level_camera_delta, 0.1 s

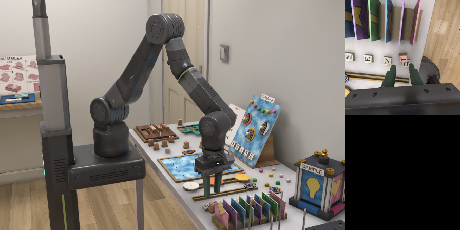R 124 585 1115, 0 100 1, -85 0 -52, 30. Base. Camera 653, 0 28 96, 100 1 0

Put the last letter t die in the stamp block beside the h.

R504510490499500500500 B500500500
